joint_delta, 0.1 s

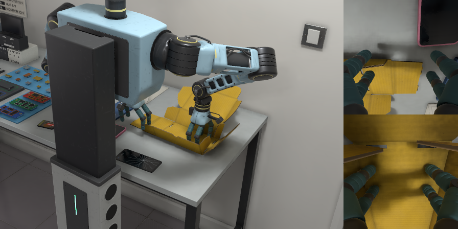R joints 80 37 -124 106 -113 55 80, 365 -148 17, 0 0 -100, -100 0 0, 71, tips 19 -44 131, 19 44 131, -19 44 132, -19 -44 131. L joints 18 39 -69 128 -158 93 165, 273 98 50, 14 0 -99, -1 100 0, 86, tips 19 51 131, 19 -51 131, -19 -51 131, -19 51 131. Torso joints 791. Base. Camera -972 -872 986, 73 47 -50, 56 -83 5

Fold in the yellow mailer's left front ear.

R487492496484490489503502t499498499i500500500m500499501r500499500 L507508498488461469495499t500500500i500500500m500499500r500499500 T499 B500500500
